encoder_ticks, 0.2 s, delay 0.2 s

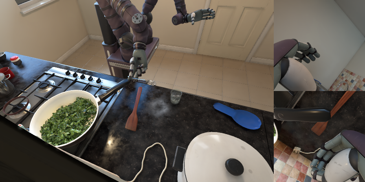R joints 33 -27 0 131 100 -44 95, 273 -588 1156, 16 -99 0, 9 2 -100, 0, tips 14 36 139, 23 47 140, 6 48 140, -9 36 58, -23 36 52. L joints 6 13 -9 141 135 82 -105, 509 68 1180, 46 -88 9, -79 -46 -41, 114, tips 15 24 137, 21 -109 141, 4 -109 141, -13 -110 136, -28 -111 118. Torso joints 526. Camera 508 -1010 1587, -30 60 -74, 92 38 -7
2425,1741,2047,3544,3188,1548,3131,0,14,36,139,23,47,140,6,48,140,-9,36,58,-23,36,52,2112,2201,1949,3655,3586,2983,850,114,15,24,137,21,-109,141,4,-109,141,-13,-110,136,-28,-111,118,526

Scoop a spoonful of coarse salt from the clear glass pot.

2459,1667,1918,3534,3209,1587,3017,0,17,54,133,21,40,137,6,37,134,-9,37,58,-23,36,51,2112,2201,1949,3655,3587,2983,850,114,15,24,137,21,-109,141,4,-109,141,-13,-110,136,-28,-111,118,526
